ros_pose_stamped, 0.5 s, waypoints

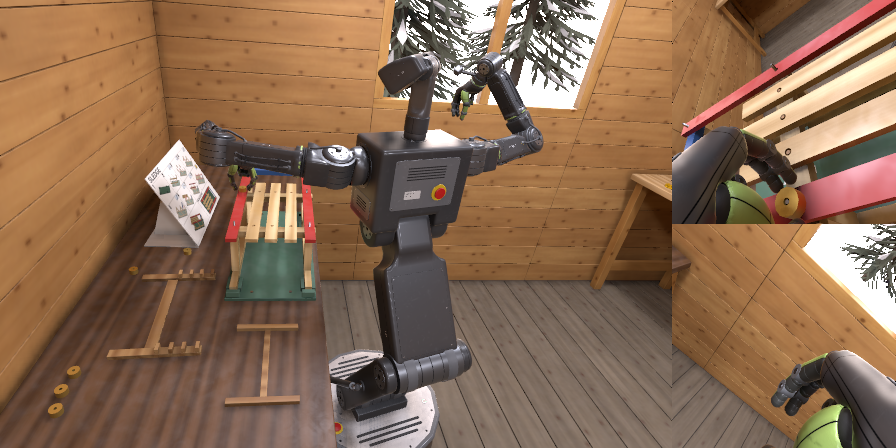R 359 -402 479, 0 0 -100, 98 -18 0, 34, tips 15 22 125, 24 71 126, 6 72 126, -10 40 66, -22 39 60. L 440 408 218, 1 1 -100, 3 100 1, 31, tips 15 -24 124, 24 -69 125, 6 -70 126, -10 -41 65, -22 -40 59. Base. Camera -916 617 831, 80 -35 -48, -36 -93 7
right_pose: {position: {x: 0.3594, y: -0.4019, z: 0.4792}, orientation: {x: -0.767, y: -0.642, z: 0.000, w: 0.000}}
right_gripper: {position: 0.0342}
right_thumb: {thumb_x: 0.0152, thumb_y: 0.0222, thumb_z: 0.1247}
right_index: {index_x: 0.0241, index_y: 0.0711, index_z: 0.1259}
right_middle: {middle_x: 0.0060, middle_y: 0.0716, middle_z: 0.1255}
right_ring: {ring_x: -0.0098, ring_y: 0.0400, ring_z: 0.0659}
right_little: {little_x: -0.0215, little_y: 0.0388, little_z: 0.0598}
left_pose: {position: {x: 0.4404, y: 0.4079, z: 0.2184}, orientation: {x: 0.014, y: 1.000, z: 0.005, w: 0.003}}
left_gripper: {position: 0.0305}
left_thumb: {thumb_x: 0.0147, thumb_y: -0.0243, thumb_z: 0.1241}
left_index: {index_x: 0.0239, index_y: -0.0693, index_z: 0.1249}
left_middle: {middle_x: 0.0058, middle_y: -0.0704, middle_z: 0.1256}
left_ring: {ring_x: -0.0102, ring_y: -0.0409, ring_z: 0.0649}
left_little: {little_x: -0.0216, little_y: -0.0398, little_z: 0.0586}
base: {forward: 0.0000, left: 0.0000, turn_left: 0.000}

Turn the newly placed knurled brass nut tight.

right_pose: {position: {x: 0.3593, y: -0.4018, z: 0.4793}, orientation: {x: -0.767, y: -0.642, z: 0.000, w: 0.000}}
right_gripper: {position: 0.0346}
right_thumb: {thumb_x: 0.0152, thumb_y: 0.0220, thumb_z: 0.1247}
right_index: {index_x: 0.0241, index_y: 0.0715, index_z: 0.1259}
right_middle: {middle_x: 0.0059, middle_y: 0.0713, middle_z: 0.1256}
right_ring: {ring_x: -0.0099, ring_y: 0.0399, ring_z: 0.0659}
right_little: {little_x: -0.0211, little_y: 0.0387, little_z: 0.0593}
left_pose: {position: {x: 0.4395, y: 0.4069, z: 0.2188}, orientation: {x: -0.454, y: 0.891, z: 0.003, w: 0.005}}
left_gripper: {position: 0.0308}
left_thumb: {thumb_x: 0.0148, thumb_y: -0.0242, thumb_z: 0.1241}
left_index: {index_x: 0.0239, index_y: -0.0694, index_z: 0.1248}
left_middle: {middle_x: 0.0057, middle_y: -0.0704, middle_z: 0.1256}
left_ring: {ring_x: -0.0102, ring_y: -0.0399, ring_z: 0.0661}
left_little: {little_x: -0.0214, little_y: -0.0388, little_z: 0.0598}
